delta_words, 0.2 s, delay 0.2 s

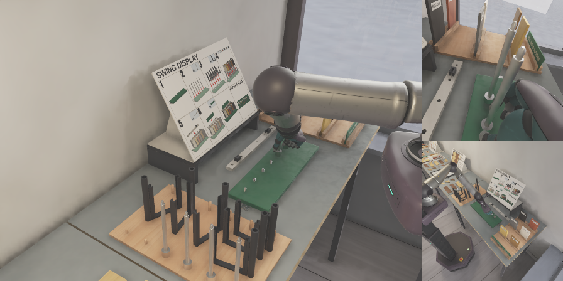R 250 728 1138, -26 92 29, 74 0 67, 21, tips 14 22 124, 15 72 125, 7 44 74, -10 40 66, -21 38 59. Base. Camera 773, 1 53 85, 100 -1 0

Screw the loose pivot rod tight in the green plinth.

R left 1 down 18 near 1 open 1t500500500i500500500m500500500r500500500l501500499 B500500500
